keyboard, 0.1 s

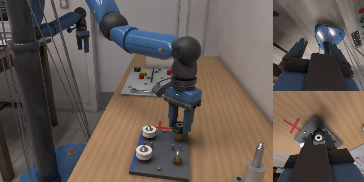R 128 363 603, 0 100 0, 69 1 -73, 40. L -350 340 1531, 0 100 0, 58 0 -81, 94. Base. Camera 427, 0 38 92, 100 0 0

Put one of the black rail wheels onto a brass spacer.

R> a1 f7 x39
